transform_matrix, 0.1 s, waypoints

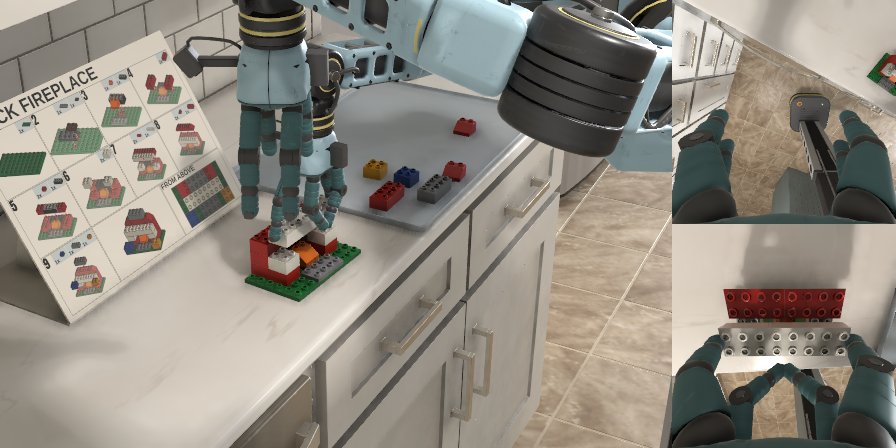R 466 -115 1004, 0 1 -100, -48 -88 -1, 112, tips 19 -68 130, 19 70 129, -19 5 130, -19 -5 130. L 452 291 1274, 0 0 -100, 0 -100 0, 112, tips 19 66 131, 19 -66 131, -19 -66 131, -19 66 131. Base. Camera 315 1206 1726, 8 -87 -48, -100 -8 -1
right matrix: 0.878 -0.478 0.003 0.466 -0.478 -0.878 0.005 -0.115 0.000 -0.006 -1.000 1.004; gripper: 0.112; thumb: 0.019 -0.068 0.130; index: 0.019 0.070 0.129; middle: -0.019 0.005 0.130; ring: -0.019 -0.005 0.130
left matrix: 1.000 0.002 -0.002 0.452 0.002 -1.000 -0.002 0.291 -0.002 0.002 -1.000 1.274; gripper: 0.112; thumb: 0.019 0.066 0.131; index: 0.019 -0.066 0.131; middle: -0.019 -0.066 0.131; ring: -0.019 0.066 0.131
base: 0.000 0.000 0.000

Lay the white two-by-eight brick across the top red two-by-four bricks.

right matrix: 0.882 -0.471 0.005 0.466 -0.471 -0.882 0.007 -0.116 0.001 -0.009 -1.000 0.993; gripper: 0.107; thumb: 0.019 -0.034 0.136; index: 0.019 0.013 0.133; middle: -0.019 -0.029 0.104; ring: -0.019 0.029 0.104
left matrix: 1.000 0.002 -0.001 0.453 0.002 -1.000 -0.002 0.291 -0.001 0.002 -1.000 1.274
base: 0.000 0.001 0.000
